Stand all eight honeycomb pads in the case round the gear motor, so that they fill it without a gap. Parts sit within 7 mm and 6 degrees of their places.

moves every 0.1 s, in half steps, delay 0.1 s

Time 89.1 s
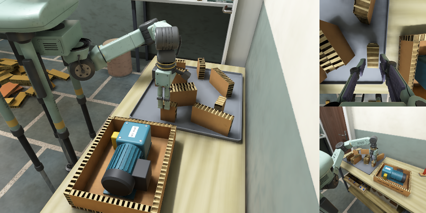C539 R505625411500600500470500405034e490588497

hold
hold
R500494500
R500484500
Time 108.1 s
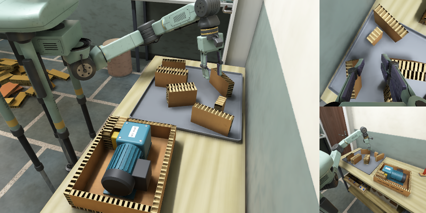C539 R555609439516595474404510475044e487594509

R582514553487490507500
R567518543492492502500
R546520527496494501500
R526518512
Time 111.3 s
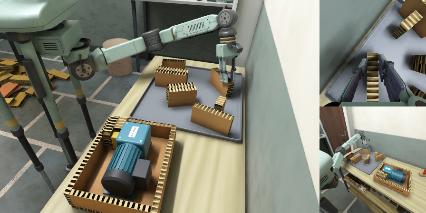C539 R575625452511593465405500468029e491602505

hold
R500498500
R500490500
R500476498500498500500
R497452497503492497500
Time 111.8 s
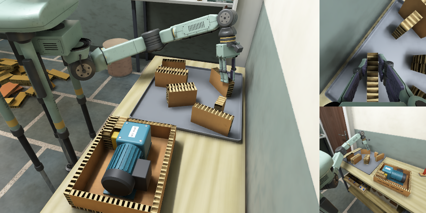C539 R575624453511593465405500468028e491602505

R495432495505484497500
R484410487511476493500
R473406474516472492500e487442483
R458410457517470487500
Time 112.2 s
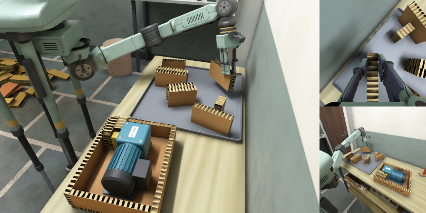C539 R574611451517594470409503459028e489594503

R447426445515470488500
R434446436512470489500
R427464426506472492500
R422480421499472496500
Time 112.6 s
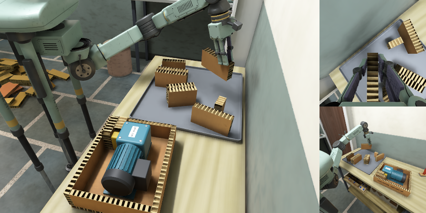C539 R563595441530594486421516441028e486583501

R421490419494474501500
R420496419489476505500
R421500419485476508500
R420500419484476508500e507498478
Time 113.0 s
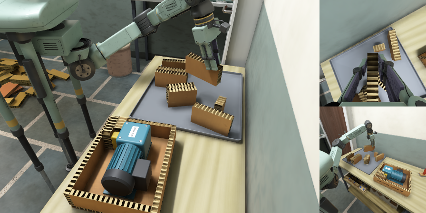C539 R547592424534594489433516427028e484578498

R419500418484476508500
R419502418484476510500
R420502419486474510500
R420502419491474506500
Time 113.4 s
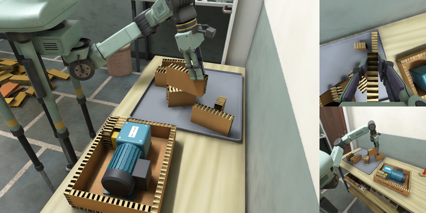C539 R533592410531594485445505417028e486577493

R422502421495474503500
R420502419498474499500e495476433
R422504421499472496500e502492421
R433506432501476496500e503496423
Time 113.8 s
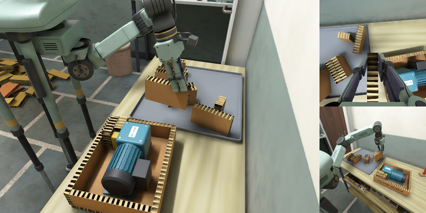C539 R514593391532594486464499407028e485572481

R444508442501480496500
R461510460500486498500
R475510475
R489508490498498500500
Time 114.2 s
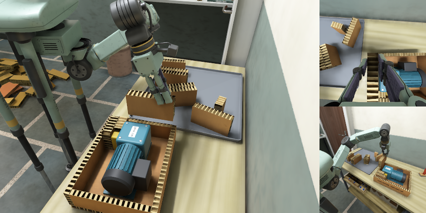C539 R503594380536593492477500403028e484570468

hold
R500500500500500500500
hold
R502502501
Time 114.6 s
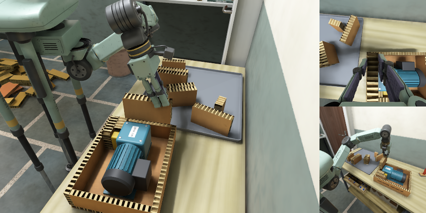C539 R501595378536593492479500402028e484570467

R502508501
R502516500502500500500
R502528500
R500540498
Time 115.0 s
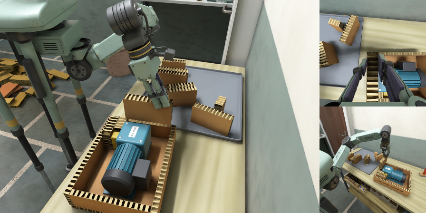C539 R501597378536593492479500402028e485571467

R498544499
R496546499
R498554499
R500558500
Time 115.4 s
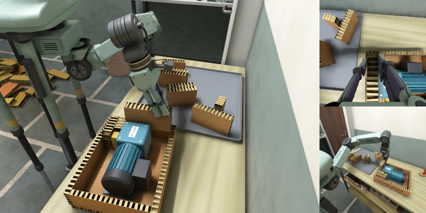C539 R501606377536593493479501402028e486574468

R500562500
R500560502
R500546502e512526505
R500528502
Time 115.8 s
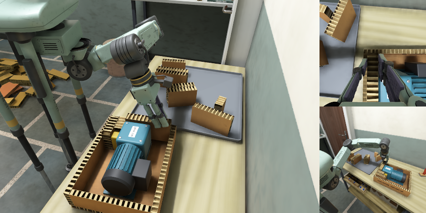C539 R501616377536593493479501402028e489578470

R500512500
hold
hold
R500500498500500500510
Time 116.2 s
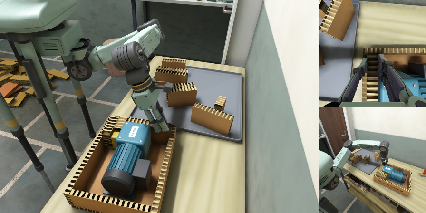C539 R501622378536593493479501402028e490581470

R500500498500500500505
R500500500
hold
R500494500
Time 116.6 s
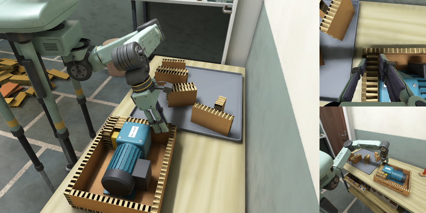C539 R501622377536593493479501402033e490581470

R500486500
R500468502500498502500
R501446504499498504500
R504436524496494507505
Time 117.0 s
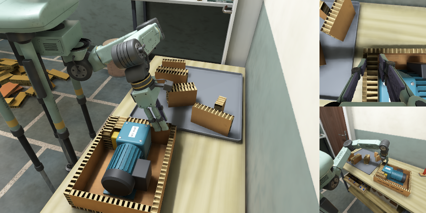C539 R501620378536593493479501402033e489580470

R510442555493490514500
R516458587490488517518
R520472602487486516500e501522601
R521486606490486511526
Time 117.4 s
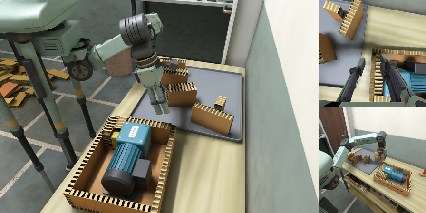C539 R502607388528595490485494401042e488577479

R521494608496484509500
R519502607502484510517
R520506609505484513500
R520514609509484518500
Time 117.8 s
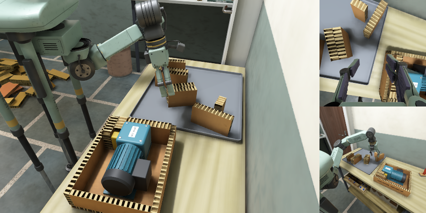C539 R506605409523597489496489401073e486582499

R519524605512484524500e472500559
R517534591513484526500e475498548
R511542567510486524500
R507544544507490519500
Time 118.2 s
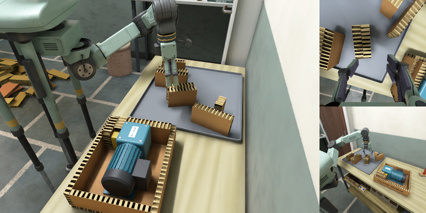C539 R510608429511599496507495400074e481583512

R504538522e493506514
R501522506501498504500e492494508
R500508500
hold
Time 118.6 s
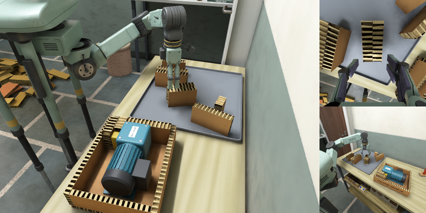C539 R511617437500600500513500401074e480585516

hold
hold
R500506500
R500516500500500500497
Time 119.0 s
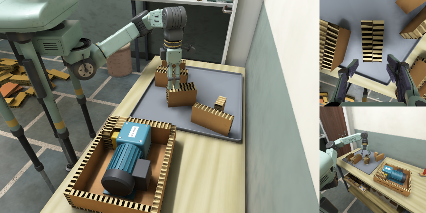C539 R511617436500600500514500401074e480585516

R500526500
R500532500
R500528502
R500520500
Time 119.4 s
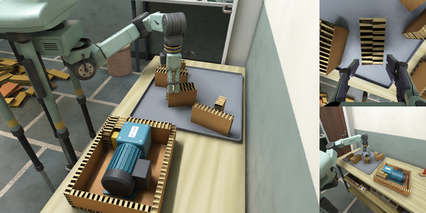C539 R511623437500600500514500401071e480587517

R500510500
hold
hold
R500500500500500500482
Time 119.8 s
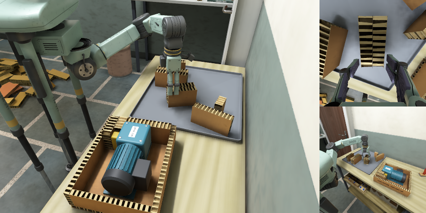C539 R511624437500600500514500401071e480589518

hold
hold
hold
hold
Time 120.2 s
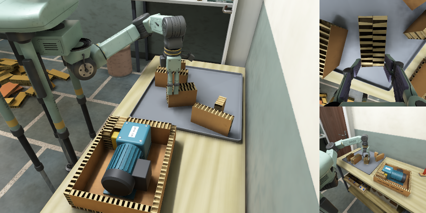C539 R511624437500600500514500401059e480589518

hold
R500498500
R500490500
R500476500
R500454498500490498500
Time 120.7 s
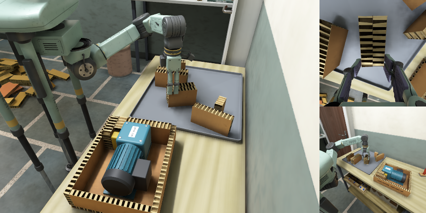C539 R511624437500600500514500401058e480588517

R500432492499480494500
R497418480495474489500
R494414469492470484500
R492422454489470480500e486452477
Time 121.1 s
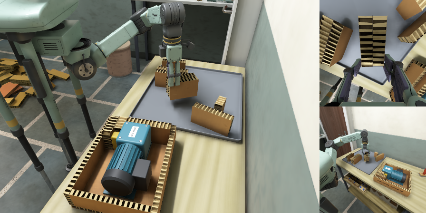C539 R511611435504600498525498403058e478580515

R491434442486470479500e493462471
R490448428483472482500e508482465
R487458419480472485500e514488459
R485470409478470487500e524500448
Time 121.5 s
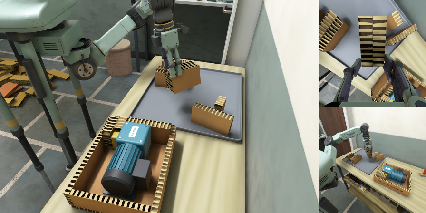C539 R509597424518598492544484411058e476572509

R483478403478468493500e528502439
R480488398480468501500e535512425
R478494390481468507500e535510411
R479502392486468512500e523500405
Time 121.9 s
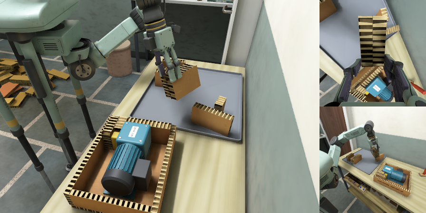C539 R506592404526595483561470427058e482572496

R479502392490468517500
R481500402497468519500
R481500408504470522500
R482502412510470522500
